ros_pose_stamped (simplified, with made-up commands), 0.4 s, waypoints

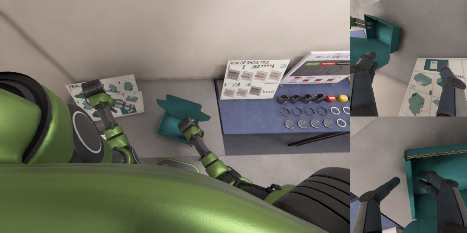R 357 -48 58, 9 3 -100, 10 99 4, 36, tips 0 -27 145, 12 27 147, -12 26 146. L 363 399 240, 11 -49 -86, -10 86 -50, 126, tips 0 74 145, 12 -74 146, -12 -73 146. Base. Camera 89 15 1002, 37 9 -92, 24 -97 0
right_pose: {position: {x: 0.3575, y: -0.0477, z: 0.0581}, orientation: {x: 0.053, y: 0.997, z: 0.016, w: 0.045}}
right_gripper: {position: 0.0364}
right_thumb: {thumb_x: 0.0000, thumb_y: -0.0270, thumb_z: 0.1446}
right_index: {index_x: 0.0115, index_y: 0.0267, index_z: 0.1466}
right_middle: {middle_x: -0.0115, middle_y: 0.0261, middle_z: 0.1461}
left_pose: {position: {x: 0.3625, y: 0.3990, z: 0.2398}, orientation: {x: -0.064, y: 0.963, z: -0.257, w: 0.040}}
left_gripper: {position: 0.1261}
left_thumb: {thumb_x: 0.0000, thumb_y: 0.0743, thumb_z: 0.1453}
left_index: {index_x: 0.0115, index_y: -0.0741, index_z: 0.1463}
left_middle: {middle_x: -0.0115, middle_y: -0.0728, middle_z: 0.1464}
base: {forward: 0.0000, left: 0.0000, turn_left: 0.000}

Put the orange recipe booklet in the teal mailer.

right_pose: {position: {x: 0.3578, y: -0.0483, z: 0.1088}, orientation: {x: 0.064, y: 0.981, z: 0.130, w: 0.126}}
right_gripper: {position: 0.0393}
right_thumb: {thumb_x: 0.0000, thumb_y: -0.0289, thumb_z: 0.1452}
right_index: {index_x: 0.0115, index_y: 0.0280, index_z: 0.1465}
right_middle: {middle_x: -0.0115, middle_y: 0.0270, middle_z: 0.1463}
left_pose: {position: {x: 0.2906, y: 0.5475, z: 0.2344}, orientation: {x: -0.087, y: 0.980, z: -0.172, w: 0.055}}
left_thumb: {thumb_x: 0.0000, thumb_y: 0.0747, thumb_z: 0.1449}
left_middle: {middle_x: -0.0115, middle_y: -0.0737, middle_z: 0.1461}
base: {forward: 0.0002, left: 0.0000, turn_left: 0.000}
